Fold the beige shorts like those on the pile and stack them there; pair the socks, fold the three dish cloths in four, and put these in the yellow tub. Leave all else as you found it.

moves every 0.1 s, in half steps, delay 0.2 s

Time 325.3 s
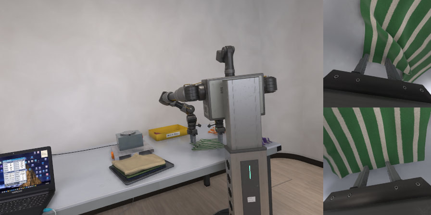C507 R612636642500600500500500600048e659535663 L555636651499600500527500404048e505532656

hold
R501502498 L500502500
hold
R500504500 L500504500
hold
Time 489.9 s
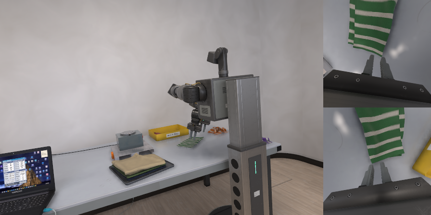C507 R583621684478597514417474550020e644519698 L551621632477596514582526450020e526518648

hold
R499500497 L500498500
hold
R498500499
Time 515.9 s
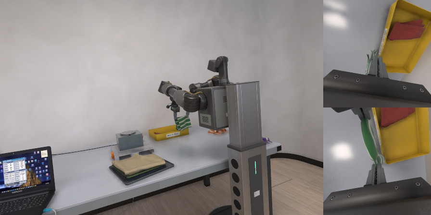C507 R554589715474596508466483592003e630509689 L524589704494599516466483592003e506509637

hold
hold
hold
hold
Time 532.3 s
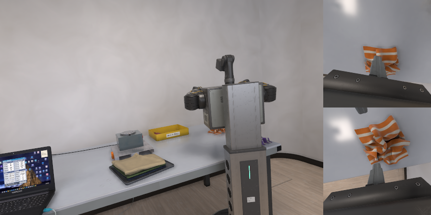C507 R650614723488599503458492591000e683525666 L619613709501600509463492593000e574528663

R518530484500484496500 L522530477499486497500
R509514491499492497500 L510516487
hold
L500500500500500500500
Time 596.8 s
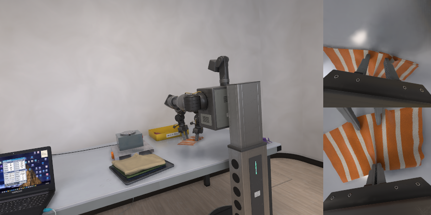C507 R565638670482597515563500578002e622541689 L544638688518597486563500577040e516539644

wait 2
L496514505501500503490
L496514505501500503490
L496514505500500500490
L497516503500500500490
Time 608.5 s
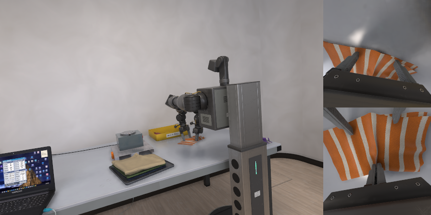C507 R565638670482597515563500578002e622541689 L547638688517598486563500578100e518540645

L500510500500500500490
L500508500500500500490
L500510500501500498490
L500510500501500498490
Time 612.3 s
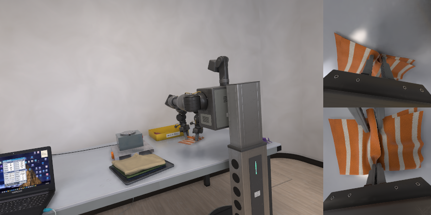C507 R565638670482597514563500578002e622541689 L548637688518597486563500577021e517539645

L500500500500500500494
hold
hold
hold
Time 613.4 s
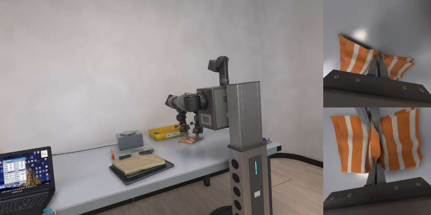C507 R565638670482597514563500578002e622541689 L548637688518597486563499577005e517539645

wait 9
L499502502
hold
hold
hold
L499502502503500499500
L499504502510500493500
L497504501514498489500
L497506501515498487500
L497506501513500491500
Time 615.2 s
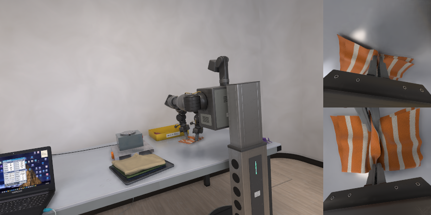C507 R565638670482597514563500578002e622541689 L548637688519597488564497577005e515539644

hold
hold
hold
hold
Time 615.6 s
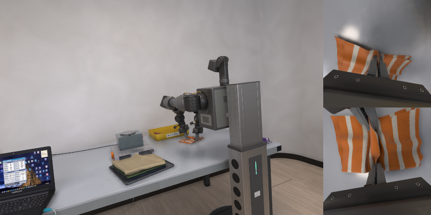C507 R565638670482597515563500578002e622541689 L547637688525597497563486577005e506540641

hold
L499504502500500500525
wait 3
L499506497
L499508497
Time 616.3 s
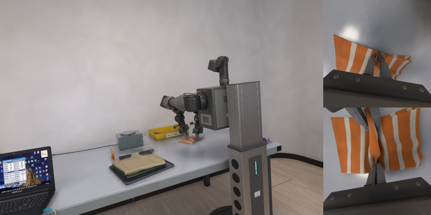C507 R565638670482597515563500578002e622541689 L547637689525597497563486577022e506540641

hold
L498506499
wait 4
L499506497495500502500
L499506497489498506500
L501506498484498510500
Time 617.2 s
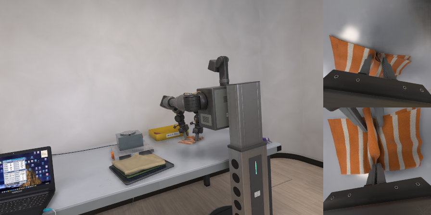C507 R565638670482597515563500578002e622541689 L547637688525597497563486577030e506540641

L501506498481500513500
L501504498479500517500
L501504498479500517500
L500504500483500514500
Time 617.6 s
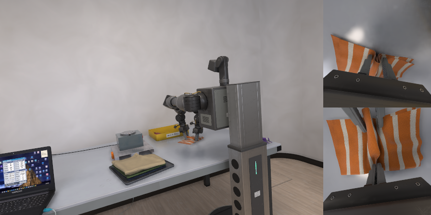C507 R565638670482597514563500578002e622541689 L547638688520597488563497578030e515540644

L500506500487500509500
L500506500493500506500
hold
hold
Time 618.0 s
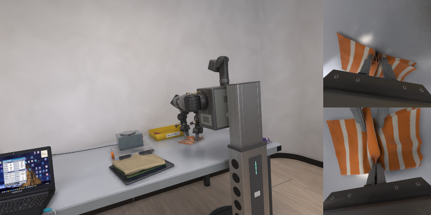C507 R565638670482597515563500578002e622541689 L547637688511597476562512577030e530542648

hold
hold
hold
L500506500
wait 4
L500506500499500502490
L500506500499500502490
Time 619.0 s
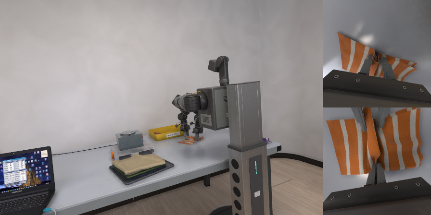C507 R565638670482597515563500578002e622541689 L547637688510596475562513577030e532542648

L500506500500500500490
L498504499498500499490
L499504497498500499490
L501504498500500500495
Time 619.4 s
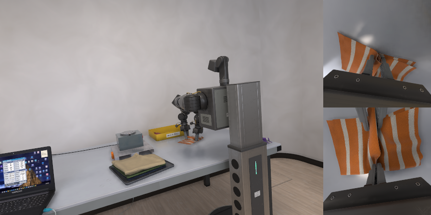C507 R565638670482597514563500578002e622541689 L547637688509597476562513577013e532542648

L500504500500500500495
L500506500
hold
hold
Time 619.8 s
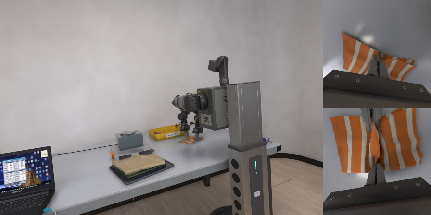C507 R565638670482597515563500578002e622541689 L547637688510596475562514577005e532542648

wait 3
L499504502
hold
L500506500
hold
hold
R502494501498504499500 L499496502503504497500
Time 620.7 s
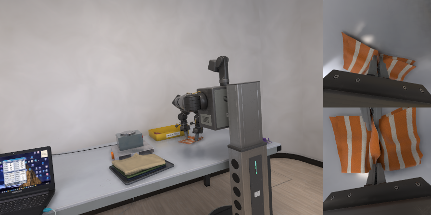C507 R565638670482597515563500578002e622541689 L547637688510596475562514577005e532542648

R502480501498508499500 L497482501507506494500
R500462500500510500500 L497464501510510492500
R499450497500512500500 L498450499512512488500
R501442498501510498500 L500442500511512490500
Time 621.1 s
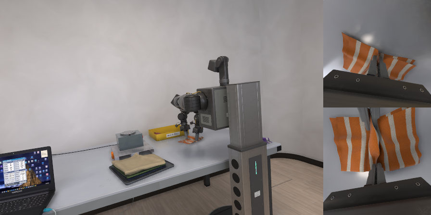C507 R565636670483597514565500576002e622540689 L547636688510597477564511576005e529540648

R503440499499508497500 L502440501509508491500
R503440499500504500500e504464500 L502442501504504495500
R502442501e515488507 L499440502
R501444498500498500500e515492507 L499442502
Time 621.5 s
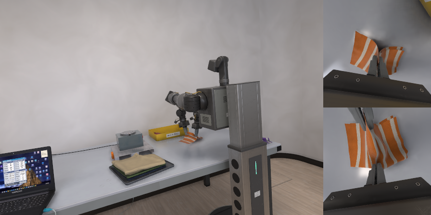C507 R565625670484598515570500572002e622532689 L547625688515597484570501571005e518531645

R502448501501496498500e508476502 L498446504500496500500
R499454506501488498500e504452495 L496456505501488498500
R497458516501480498500e511442496 L490456508503480497500
R495462524503476497500e514448498 L484462510503476497500
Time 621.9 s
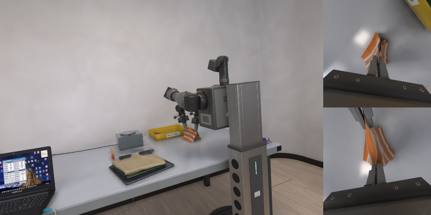C507 R566614670484597516570500572002e625528690 L547614689516597484570500572005e516523644

R496464533503476497500 L481464513503476499500
R493468539503476499500 L479468517501476498500
R493470543503476499500 L478470519502476496500
R493472543503476497500 L476472518503476497500
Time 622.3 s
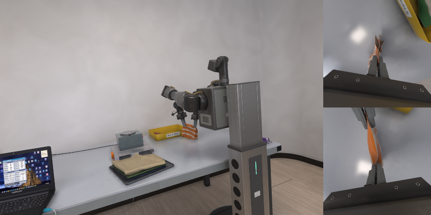C507 R565606674483597515558497581002e627518689 L544606691519598489558498581005e511519641

R490474540503476497500 L476474518503476497500
R489476537503476499500 L480476515503476499500
R492480536503476499500 L482478516504474500500
R493480539504476500500 L485480517504474500500
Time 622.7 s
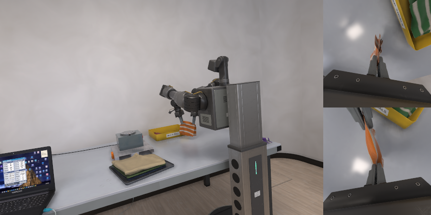C507 R563600683482597514543495590002e631514690 L539600694522597494544495590005e507517639

R491482538504476500500 L483482517504476500500
R489482539504476500500 L483484517503476497500
R487484538503476499500 L482484516503476497500
R489486539503476499500 L483486517503476499500
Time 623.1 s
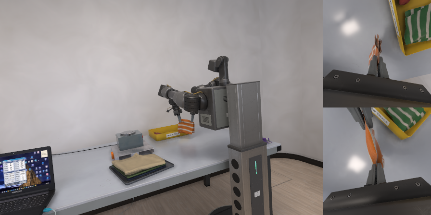C507 R562596690480597513527493596002e633512690 L536596698523597501528493596005e504516637

R488488541504476500500 L483486517504476500500
R487488542506476501500e492488494 L484488519506476501500
R486488540506476501500 L484488519506476501500
R483488541506476501500 L484488519506476501500
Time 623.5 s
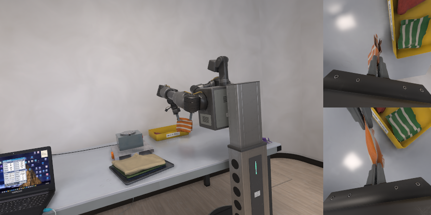C507 R559593698479597511511491599002e633511690 L532593701523597507511490599005e501516636

R485490542506478501500 L484490519506476501500
R482490543506478501500 L485490522504476500500
R482490543506478501500 L485492522504476500500
R486494535504480500500 L488492516504480500500
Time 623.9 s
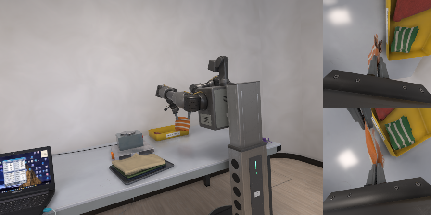C507 R556591707477596512494487599002e631509688 L529591705521597515495486599005e499516635

R491496524504486500500 L490496511504486500500
R495498511
R498498504
R500498500500500500500
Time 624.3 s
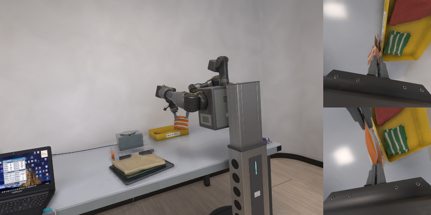C507 R553590714475596511481484597002e628509687 L526589709519596521481483597005e498516635

hold
hold
R500500500
hold
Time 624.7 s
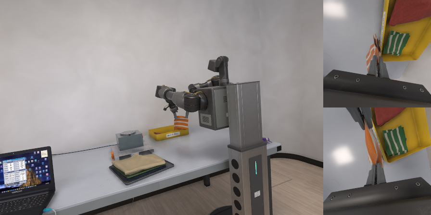C507 R553589714475596512480483597002e628509687 L526589709519596521480483597005e498516634

L501498498
hold
hold
L500498500
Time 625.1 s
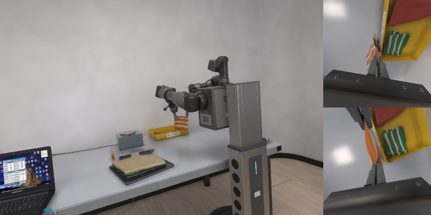C507 R553589714475596512480483597002e628509687 L526589709519596521480483597005e498516634

hold
hold
hold
hold
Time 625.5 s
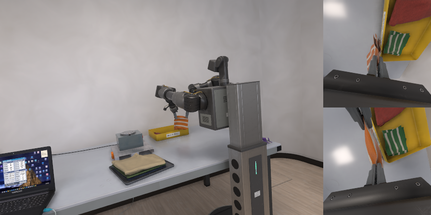C507 R553589714475596512480483597002e628509687 L526589709519596521480483597005e498516634

hold
hold
hold
hold
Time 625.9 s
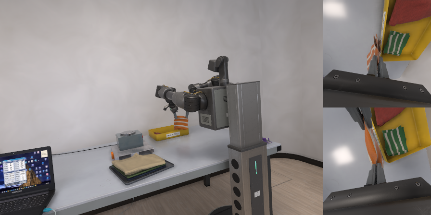C507 R553589714475596512480483597002e628509687 L526589709519596521480483597005e498516634

hold
R499496513504500500500 L496496514503498503500
R494492526507500499500 L492492527508498506500
R490486541512502497500 L487488542511498510500
R487486551517502497500 L483486552515498511500
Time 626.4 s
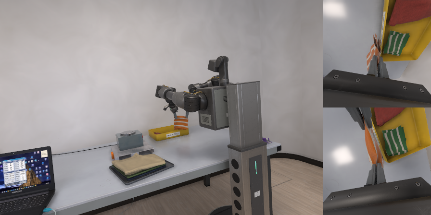C507 R552589715475596513480482596002e627509687 L526589709518596522480482596005e499516635

R485488555520502496500 L480488557516496514500
R487490556520502496500 L480492557516496514500
R487494556521502497500 L483494556516498512500
R487496556522502499500 L481498555519498511500
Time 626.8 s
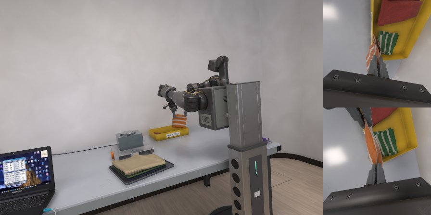C507 R550587725477595522481473594002e622509684 L523586719511595530480472594005e504515637

R484502554522500501500 L484502554521498507500
R484506554522500504500 L482506553523498506500
R485512552524500505500 L482510553524500505500
R485514552524500505500 L484514554524500505500
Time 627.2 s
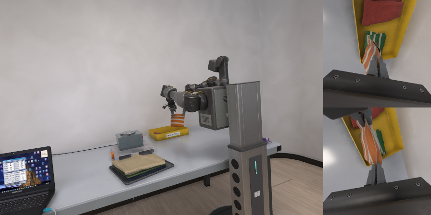C507 R547586736478591536481460590002e616512681 L519586730504591541482460590005e510518640

R485518552524500505500 L485516552524500505500
R485520552524500505500 L485520552524500505500
R484522550524500505500 L482522549524500505500
R484522548524500505500 L484524548524500505500
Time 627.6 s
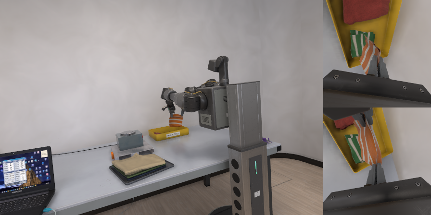C507 R543589748475582552483444581002e612519681 L516589742501582557484444581005e509525641

R485526546523500506500e492552503 L485526546524498505500
R487528547522502506500e487564499 L485528546522500506500
R487534547520502505500e480574491 L485532546520500505500
R485538546518500504500 L485538546518500504500
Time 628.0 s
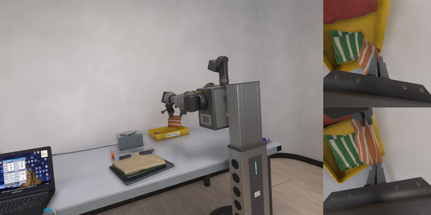C507 R540593756472573562484433572002e610526681 L513593751498573568485433573005e510532642

R486542540518500504500 L488542541519500502500
R489544528516500503500 L491542529516500503500
R498544504e503548499 L497544505
R505542480500500500500 L504542482500498500500
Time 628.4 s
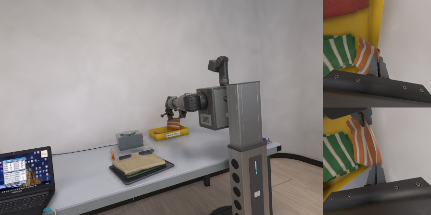C507 R538600766471564571487424564002e604541677 L510600760497565576487424564005e518543645

R511538467492500498500 L508540464492500498500
R509542458486500498500 L509540456486500498500
R509540456482500496500 L508542455482500496500
R508544455478500496500 L508546455478500494500
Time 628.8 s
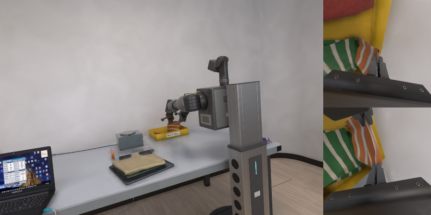C507 R538609763471563572487423563002e607547679 L510609758496563577487423562005e515548643

R509546458478500496500 L509546456477500494500
R509546456476500495500 L509544458476500495500
R509544458476500495500 L509544458476500495500
R508542460476500495500 L508542460476500495500
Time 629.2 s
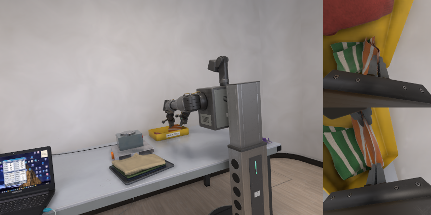C507 R540619754473574561485434574002e609548680 L512619748498575567485434574005e511548642

R509540462478500496500 L509540462476500495500
R510538465478500494500 L509538467478500496500e537506511
R508530473480500495500e469516468 L506530472481500498500
R503520479486500496500e468512470 L503520479486500498500
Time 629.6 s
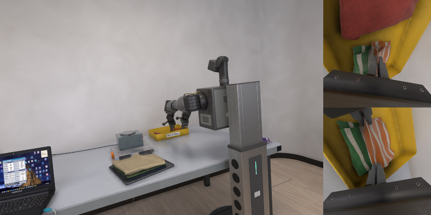C507 R541626747475583550483446582002e607550678 L513626741501583555483446582005e514550643

Re482506483
R502502496498500499500 L502502496
hold
hold
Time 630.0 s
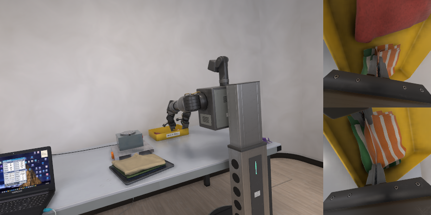C507 R542631743477588541482454587002e602553673 L514631737503588547482454587005e520551644

hold
R500504500498498499500e487510485 L499506497497498501500
R500504500496496498500 L500510496494496499500
R498504499494492499500 L503512493494492499500
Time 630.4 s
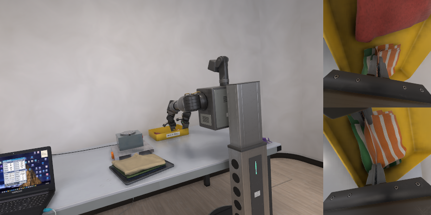C507 R542631743477588541482455587002e602553673 L515631737503588547482454587005e520551644

R500502500494490499500 L502508490494488499500
R502504501495488497500e511496510 L503510488496488500500
R500504500496488498500 L504508486496488498500
R502504501498490499500 L503506488498490499500
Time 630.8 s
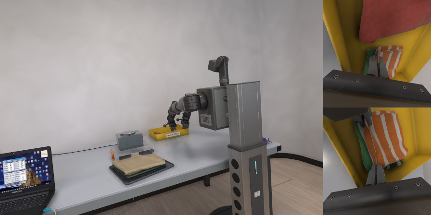C507 R542632743476590537477458588002e599555670 L515633736501590544477458588005e525553645

R500502500500492500500 L502502490498492499500
R500500500500496500500
hold
hold
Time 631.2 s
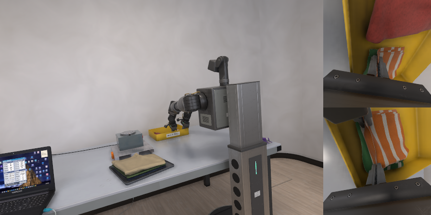C507 R542633743474590534471459587002e601554673 L516634734498590543471459586005e522552645

R500500500500500500518 L501498498498498499515
L502496496
R502498501500498500500 L502494496
L499494497
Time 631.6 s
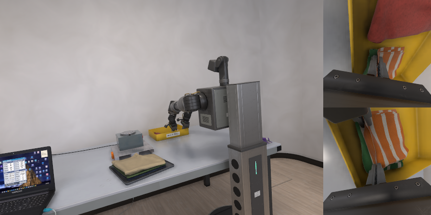C507 R542633743474590534470459586009e602554673 L516633734498591542470459586008e521552645

hold
hold
hold
hold
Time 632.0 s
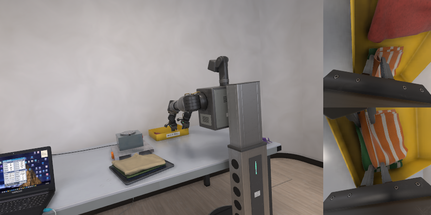C507 R543632743473590533470459586020e602553674 L516633733498591542469460586020e520551645

hold
R503490495 L503492495
R505476489 L504480491502500501500
R508458484503502499500 L507462485504500500500
R508450477 L509452480
R507444475500500500500 L508446477500500500500
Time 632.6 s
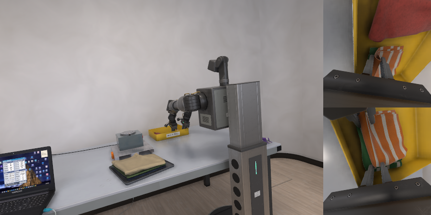C507 R543631742473590533470459586020e605549677 L516631732498591542470459586020e517549644

R508446477496498500500 L508444477496500498500
R509448480490498498500 L510444478491500496500
R509450480486500496500 L508448477486500496500
R506450477483500494500 L508446477483500494500
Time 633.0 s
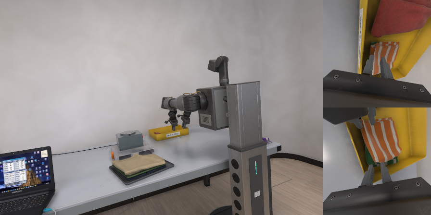C507 R544620737474590534470459586020e613538684 L518621728498590543470459586020e507541641

R509450476481498493500 L507448475481500493500
R509448476479498493500 L510448474479500493500
R510450474479500493500 L510450474479500493500
R508458477484500492500 L510458478483500494500
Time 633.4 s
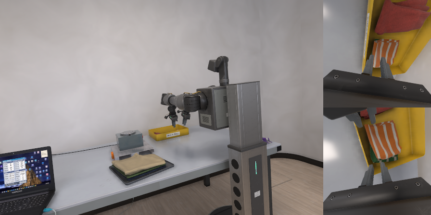C507 R546610733477594524468469590020e613530683 L520610724501594533468469590020e508533642

R508472484487500494500 L505470485486500496500
R502484492 L504486491
hold
hold
